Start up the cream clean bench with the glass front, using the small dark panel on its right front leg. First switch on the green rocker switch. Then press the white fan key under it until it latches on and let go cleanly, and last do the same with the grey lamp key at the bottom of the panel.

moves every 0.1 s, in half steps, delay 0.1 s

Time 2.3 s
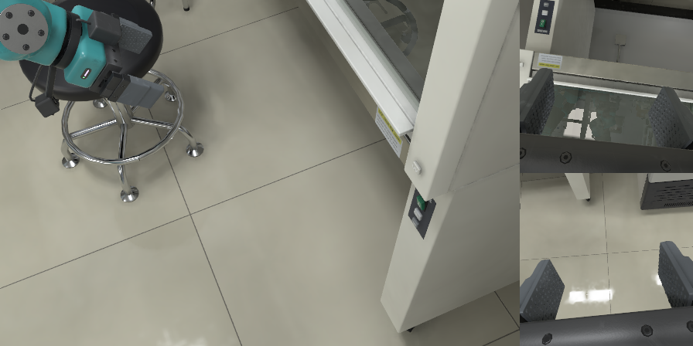C557 R439668273571564529543494410094 L451646389571568518476500597094

hold
L507502499504504500500
L517506498511510501500
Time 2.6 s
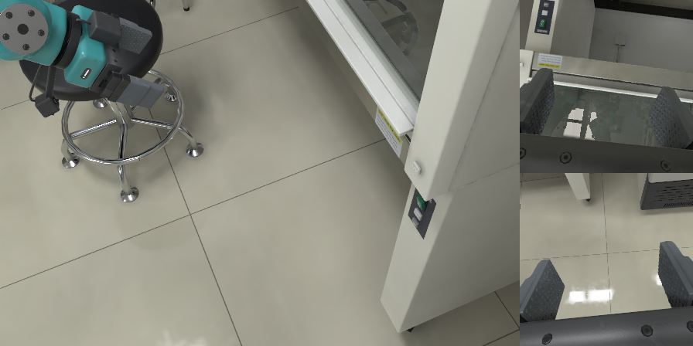C557 R439668273571564529543494410094 L451646389571568518477499597094

L526512494518518501500
L533516493522524501500
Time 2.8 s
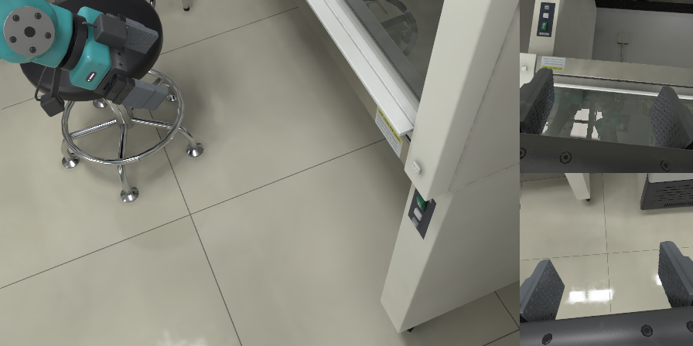C557 R439668273571564529543494410094 L454646388572568518481494598094

L539518491525526500500
L541516492526524498500
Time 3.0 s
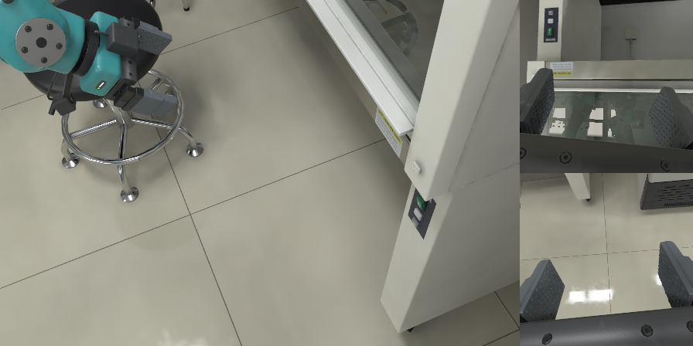C557 R439668273571564529543494410094 L458648388573566517491485598094

L540520490528526499500
L540518490528526499500
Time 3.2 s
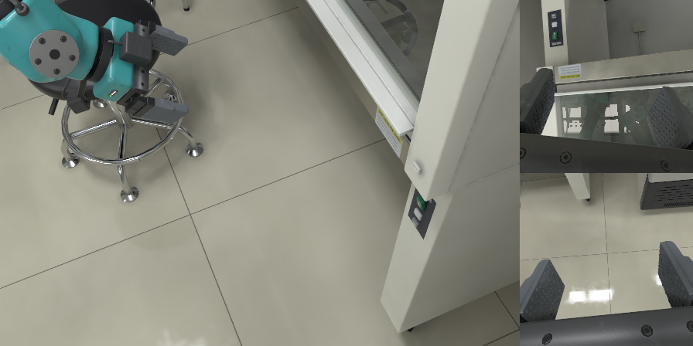C557 R439668273571564529543494410094 L462650387575564516500475597094

L538518489527524501500
L538518489526524498500
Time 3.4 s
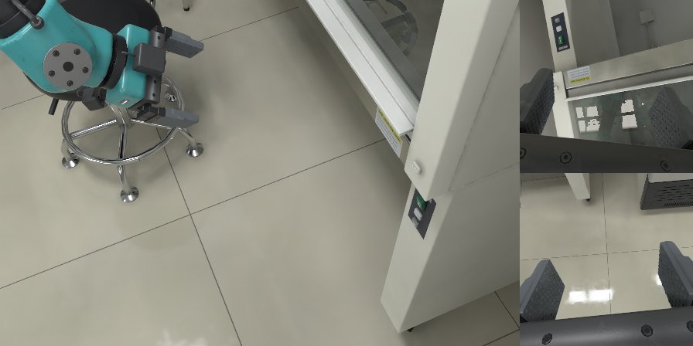C557 R439668273571564529543494410094 L466652385576563515509465593094

L539520487526524498500
L539520487528524499500
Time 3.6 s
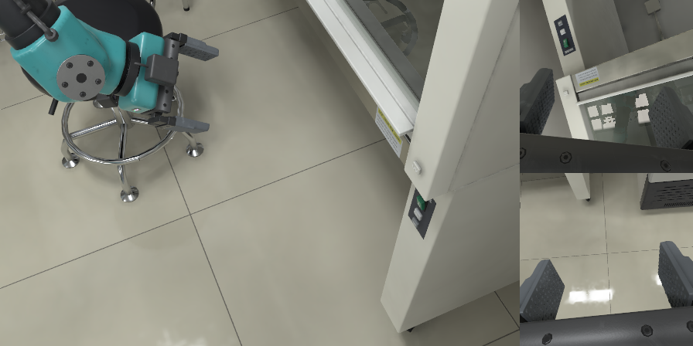C557 R439668273571564529543494410094 L470654385578561515516458589094

L538520484529526497500
L538520484529524497500
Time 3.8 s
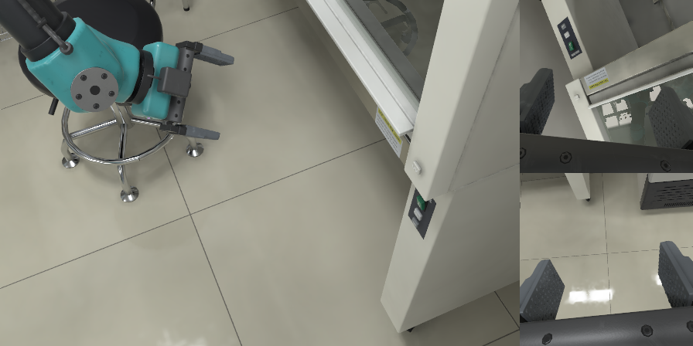C557 R439668273571564529543494410094 L475657383580559514526447581094

L536520483528524499500
L539520482526524498500
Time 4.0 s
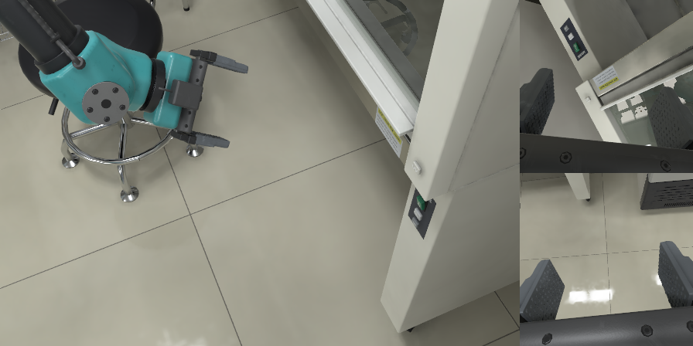C557 R439668273571564529543494410094 L479659381581557513532438572094

L537522482527524496500
L537522482529522497500
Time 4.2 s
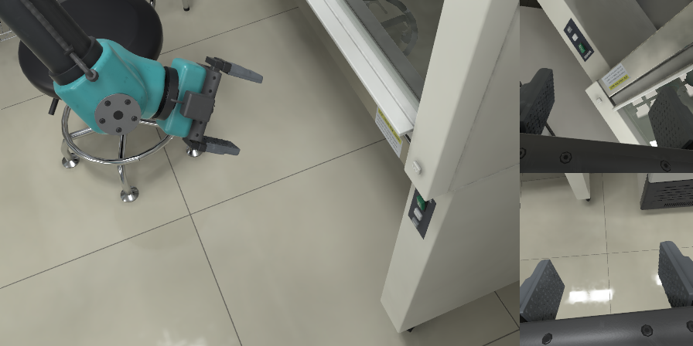C557 R439668273571564529543494410094 L483661379583555511538431562094

L537522482530522496500
L536520481528522495500
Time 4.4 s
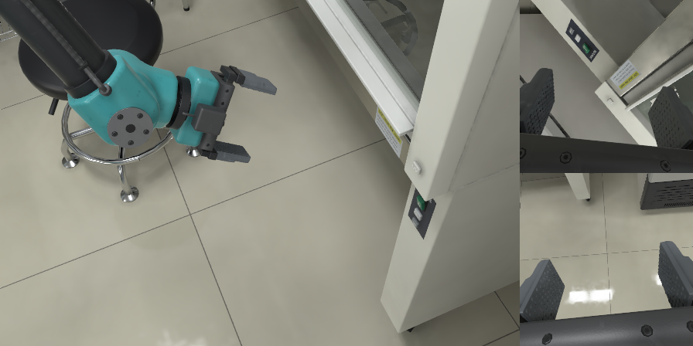C557 R439668273571564529543494410094 L488663377584553510542425551094

L536522479530524496500
L535522478529522497500
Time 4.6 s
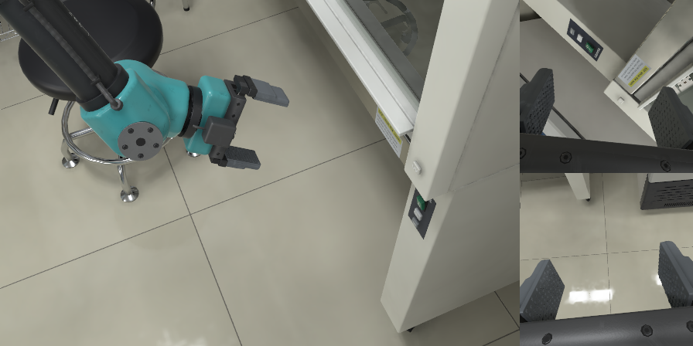C557 R439668273571564529543494410094 L492666375586551508544419538094

L534524475527522496500
L536522476528522495500
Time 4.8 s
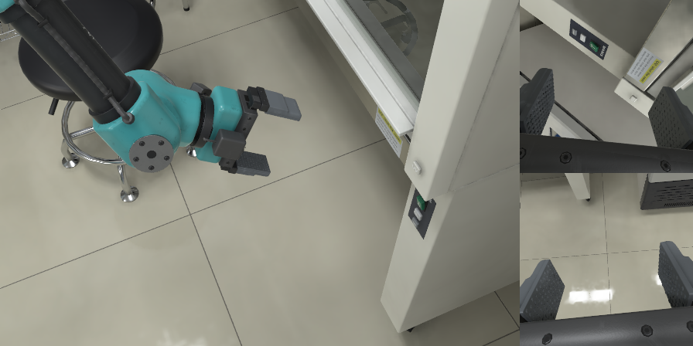C557 R439668273571564529543494410094 L496668373587549506546415525094

L536524476531522494500
L533522477529520493500
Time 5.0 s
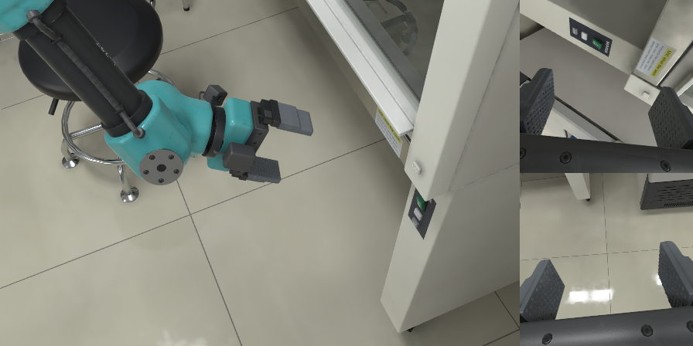C557 R439668273571564529543494410094 L500671370588547504546412511094

L534524475528520495500
L534524475528520495500
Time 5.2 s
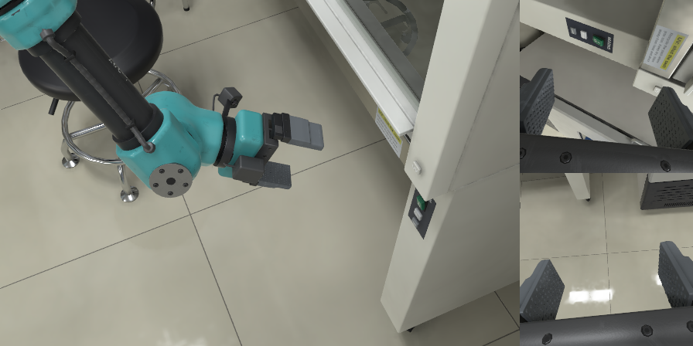C557 R439668273571564529543494410094 L503673367590544502544410498094

L535526473531522494500
L533524472532520492500
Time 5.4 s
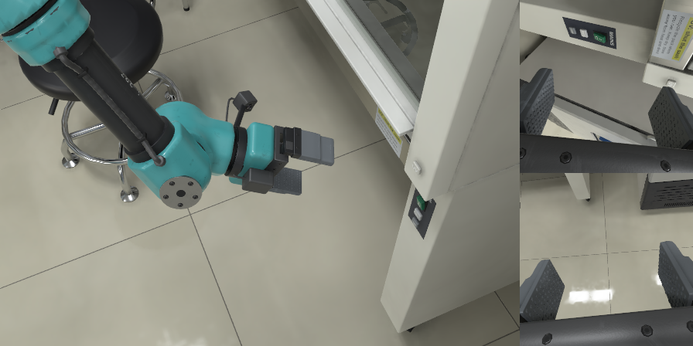C557 R439668273571564529543494410094 L507676365591542500542410485094

L534526471530520491500
L533526472529520493500
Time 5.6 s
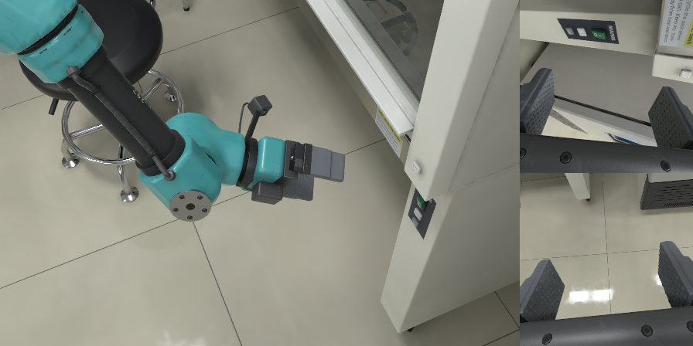C557 R439668273571564529543494410094 L511679361592540498537412471094

L535526473529520493500
L536524472530520491500
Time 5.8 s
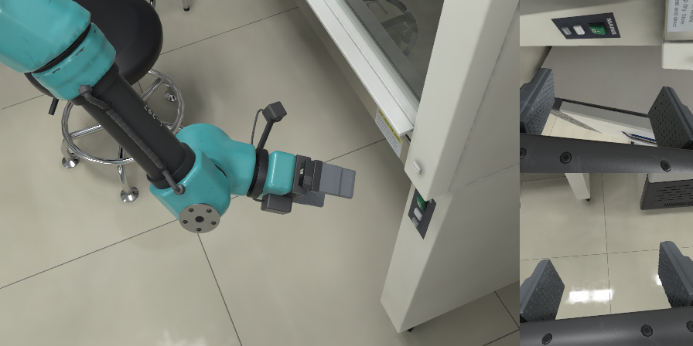C557 R439668273571564529543494410094 L515682359592538495532415459094

L538528473530518491500
L539528474530518491500
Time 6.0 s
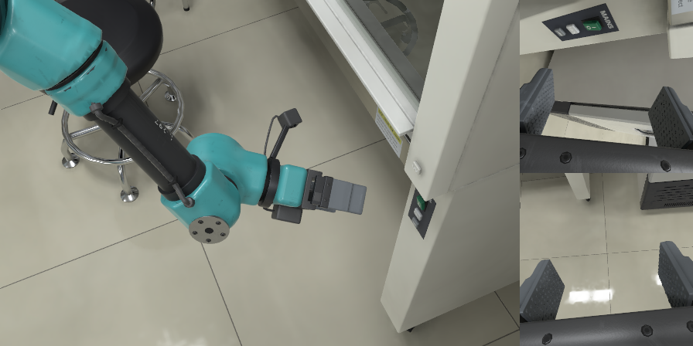C557 R439668273571564529543494410094 L519684356593535492526419447094

L542526477530518491500
L545524484528516490500
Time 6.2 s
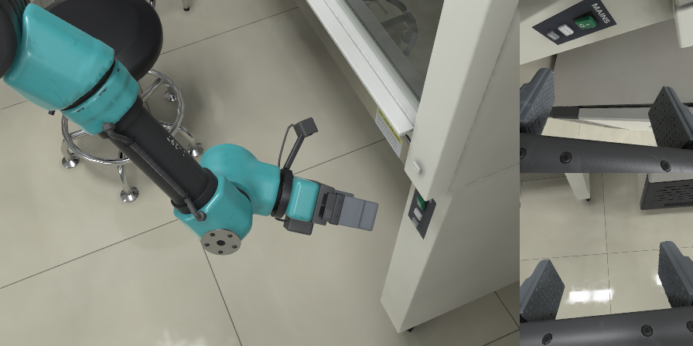C557 R439668273571564529543494410094 L523687353594533489520425437094

L545520493523512492500
L541512504514506496500
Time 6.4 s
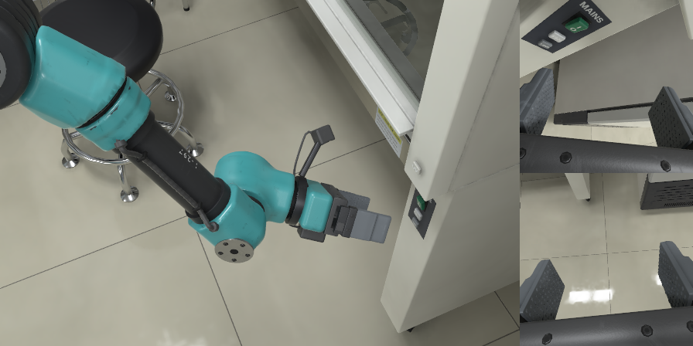C557 R439668273571564529543494410094 L529690351594531487513431428094

L529504509507502499500
L512502504
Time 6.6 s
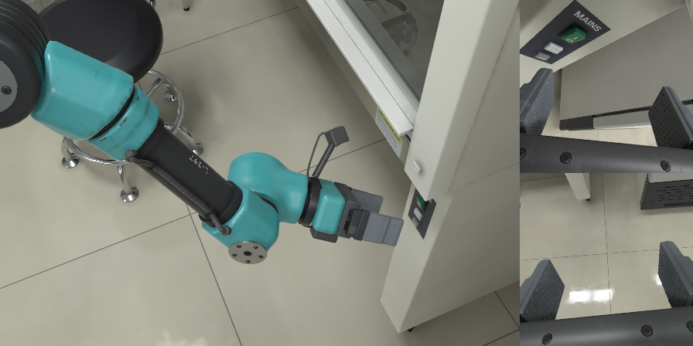C557 R439668273571564529543494410094 L533691352594531487511435425094

hold
hold
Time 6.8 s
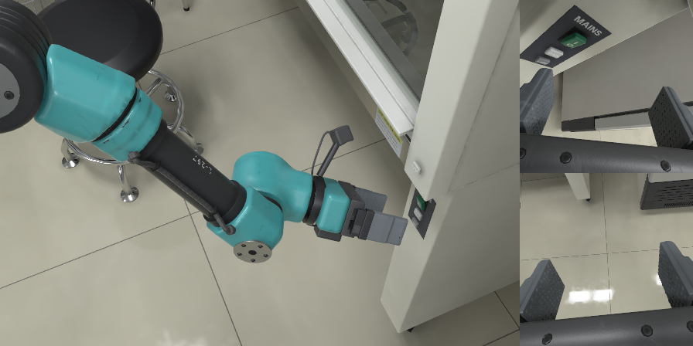C557 R439668273571564529543494410094 L534691352594531487511435425094

L517496493
L537494486498502499500
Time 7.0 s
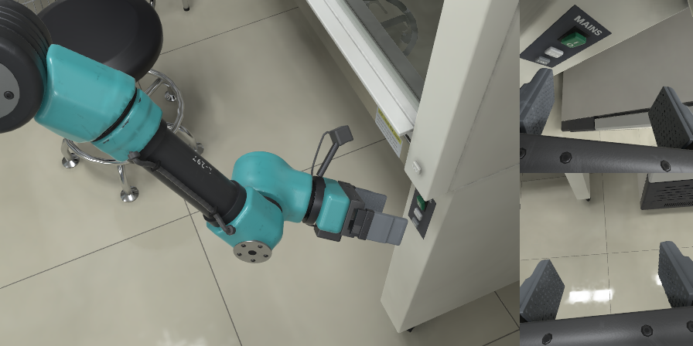C557 R439668273571564529543494410094 L534691352594531487511435425094

L544496483
L539500487500500500500
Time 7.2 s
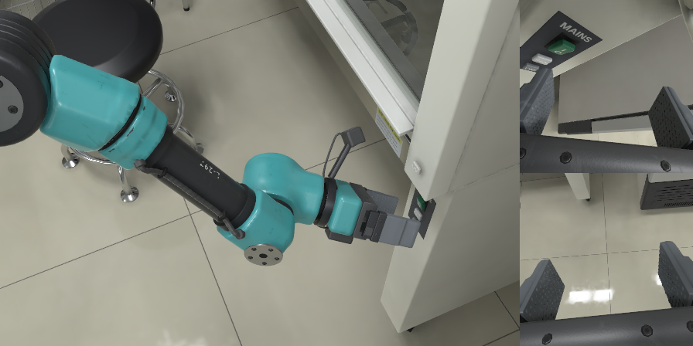C557 R439668273571564529543494410094 L539690350594531486510434425094

L530498491
L520498497
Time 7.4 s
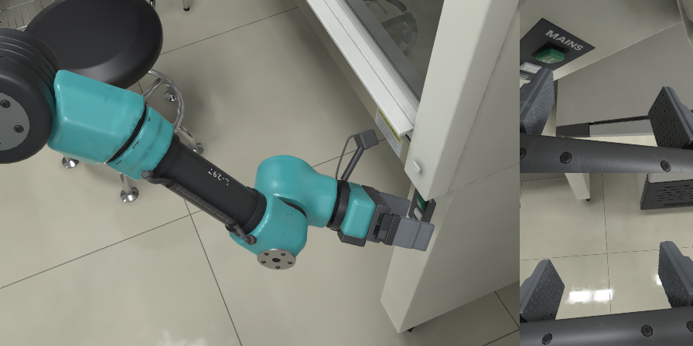C557 R439668273571564529543494410094 L543690349594531486511435425094

L515498501
L510502503
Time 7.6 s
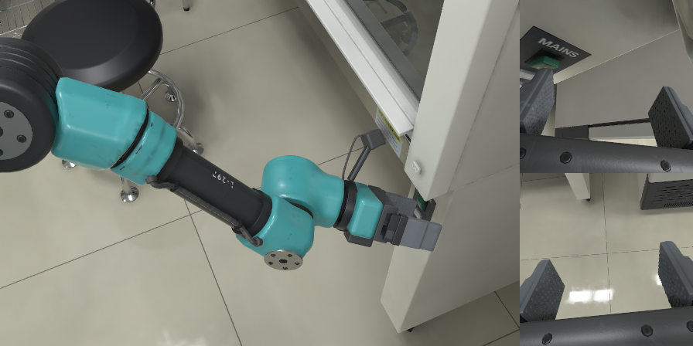C557 R439668273571564529543494410094 L545690349594531486511435425094

L507500504
L507502504
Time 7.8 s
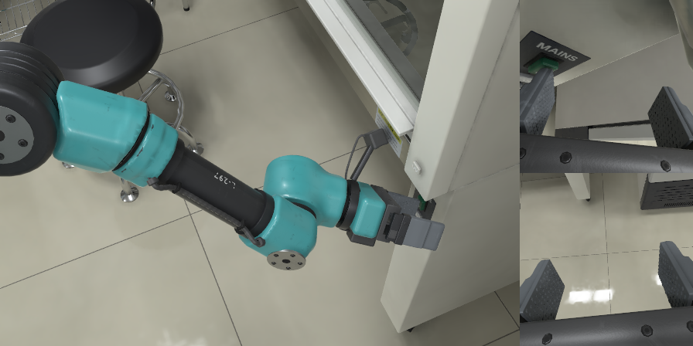C557 R439668273571564529543494410094 L545690349594531487511435425093

hold
L504504502
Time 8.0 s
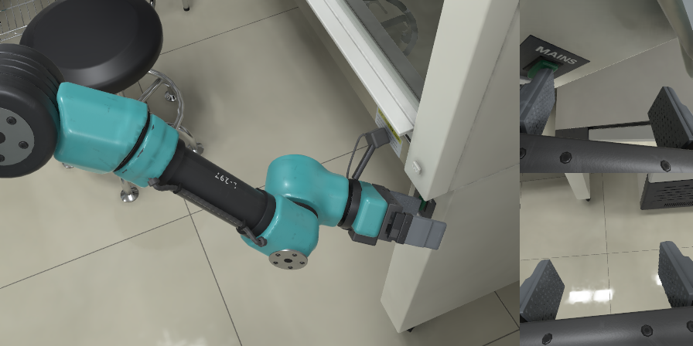C557 R439668273571564529543494410094 L546690349594531487511435425093

hold
hold
hold
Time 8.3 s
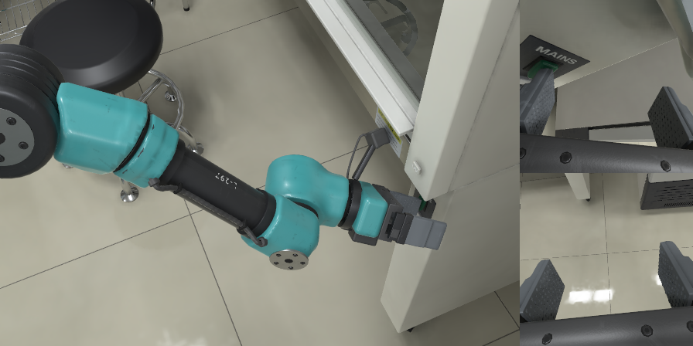C557 R439668273571564529543494410094 L546690349594531487511435425093

L505504503
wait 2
L496504498
L487508495
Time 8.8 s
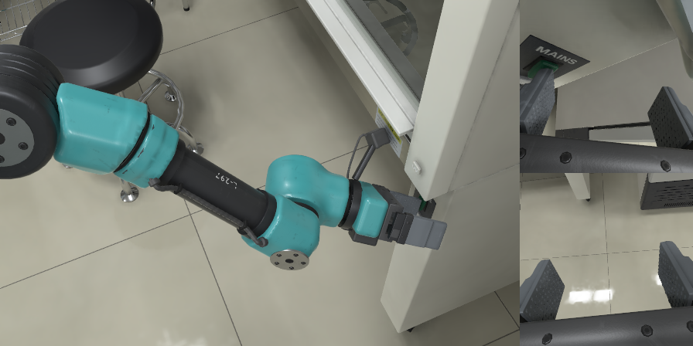C557 R439668273571564529543494410094 L546690349594531488512435425093

L483522493
L487534495
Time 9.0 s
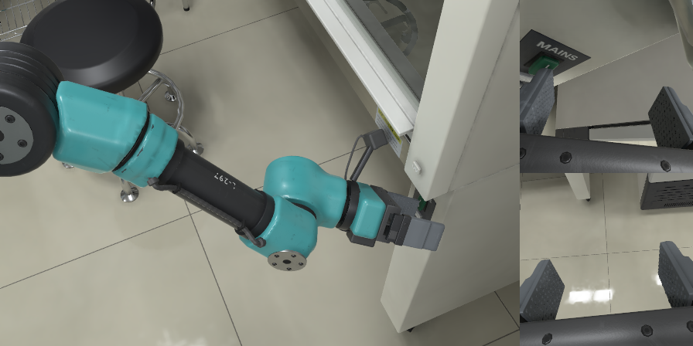C557 R439668273571564529543494410094 L545690349594531487511435425094

L495542497
L500542500
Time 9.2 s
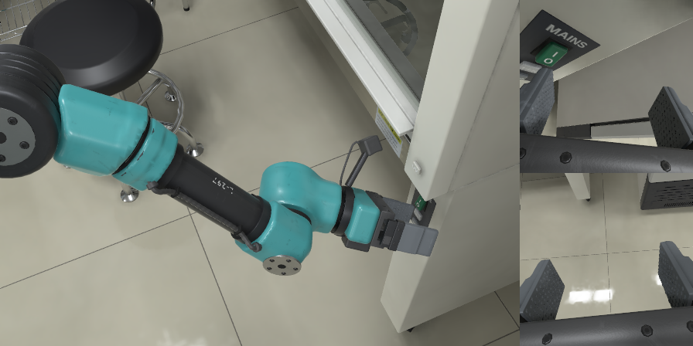C557 R439668273571564529543494410094 L543694348594531487511435425094

L505532503
L509520505
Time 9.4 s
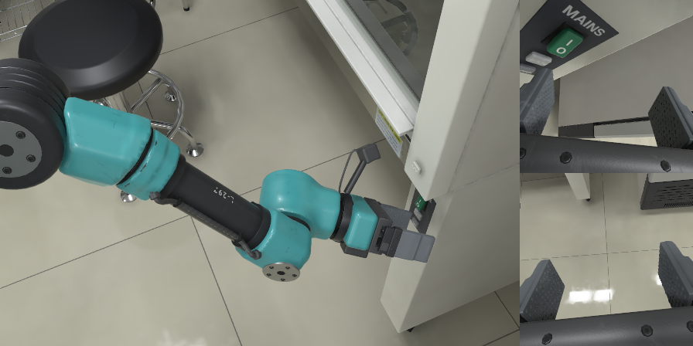C557 R439668273571564529543494410094 L543697348594531486511435425094

L509510505
L507504504
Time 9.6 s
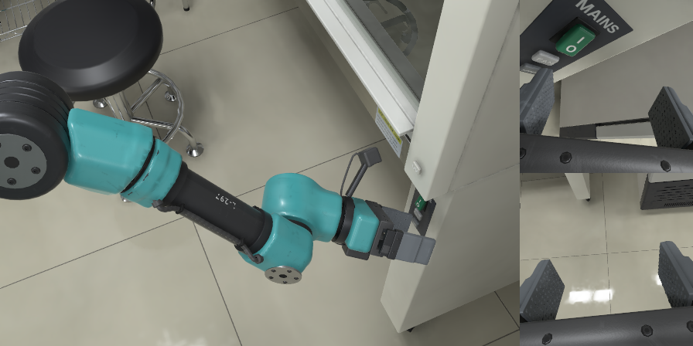C557 R439668273571564529543494410094 L544701349594531486511435425094

L507500504
L506500501
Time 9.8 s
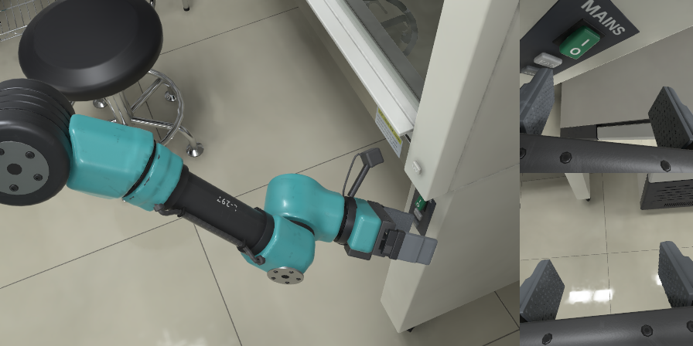C557 R439668273571564529543494410094 L545701349594531486511435425094

L504500500
L504500502
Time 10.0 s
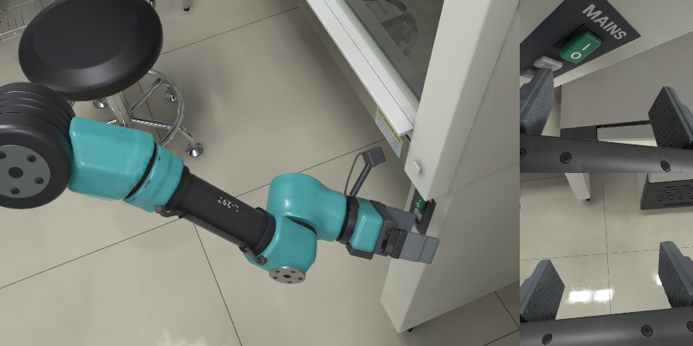C557 R439668273571564529543494410094 L546701349594531486511435425094

L504500502
L504500502
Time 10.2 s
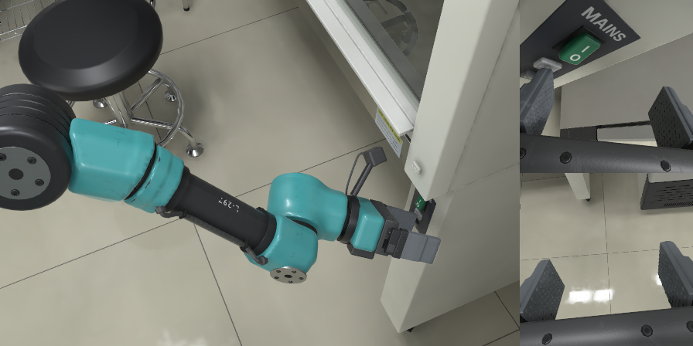C557 R439668273571564529543494410094 L546701349594531487511435425094

L504500502
L504500502
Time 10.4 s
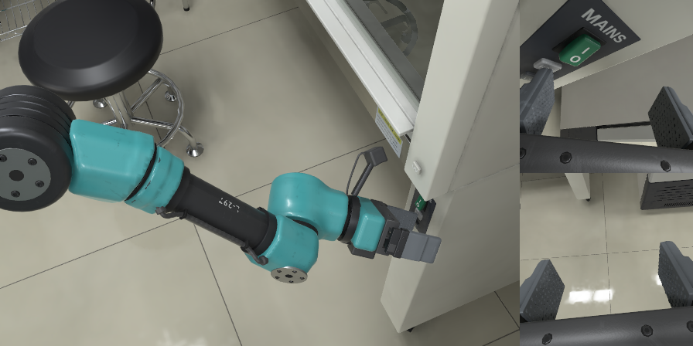C557 R439668273571564529543494410094 L546701350594531487511435425094

hold
hold
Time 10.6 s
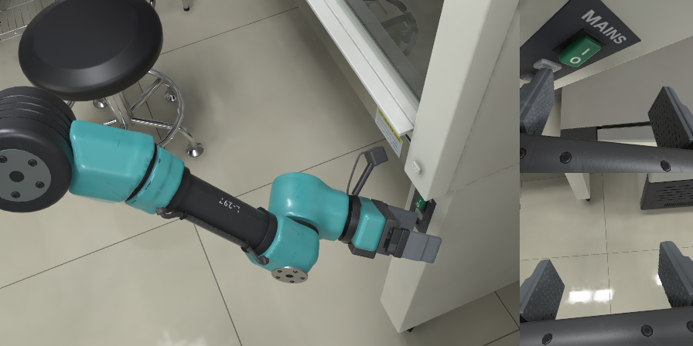C557 R439668273571564529543494410094 L547701350594531487511435425094

L495500497
L487502495
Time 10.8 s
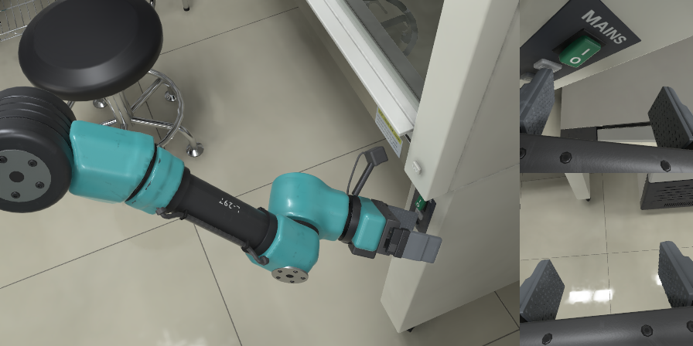C557 R439668273571564529543494410094 L547701350594531487511435425094

L487518495
L491534495
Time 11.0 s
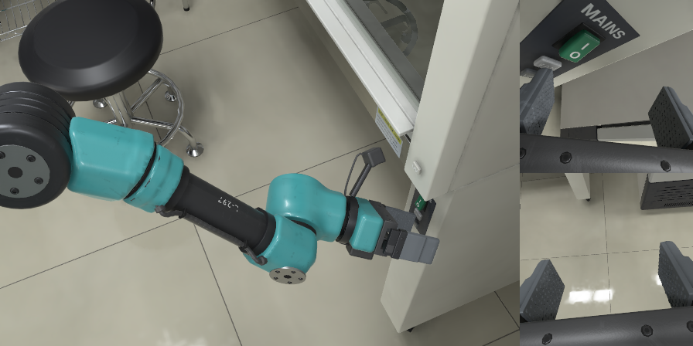C557 R439668273571564529543494410094 L545701349594531487511435425094

L496536498
L502522501
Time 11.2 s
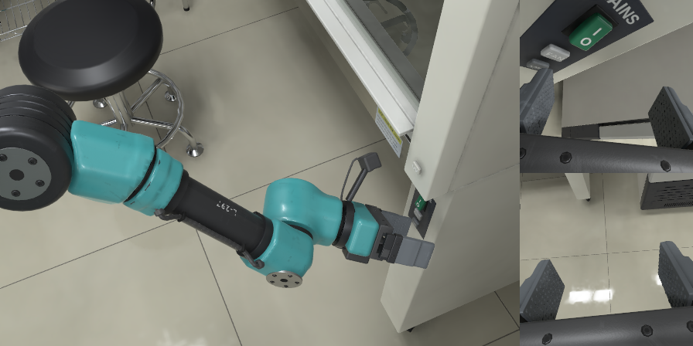C557 R439668273571564529543494410094 L544705349594531487511435425094

L505512503
L508504502
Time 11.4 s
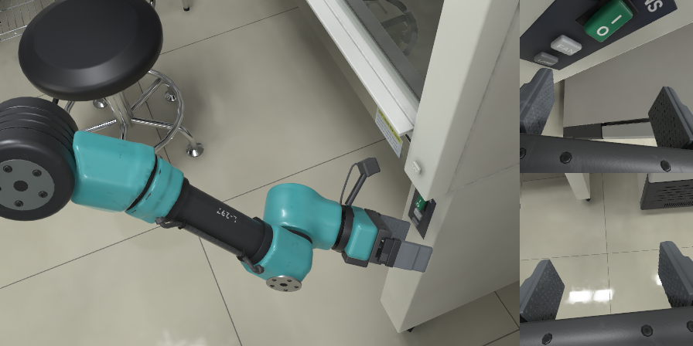C557 R439668273571564529543494410094 L544708349594531487511435425094

L508500502
L506500501
